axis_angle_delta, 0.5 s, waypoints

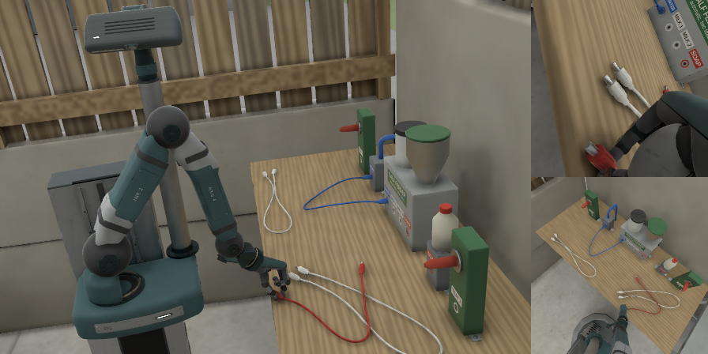R 5 413 836, 22 10 -97, -43 90 0, 2, tips 15 34 124, 17 59 125, 7 44 67. Base. Camera 1241 210 1780, -90 15 -42, 21 97 -11

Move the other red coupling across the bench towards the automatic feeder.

position: 0.0 0.0 4.6; rotation: -0.06 0.80 0.60 0.1; gripper: 0.0; thumb: 0.3 2.5 -1.1; index: 0.4 -2.7 -1.3; middle: 0.0 0.0 -0.3
base: 0.0 0.0 0.0
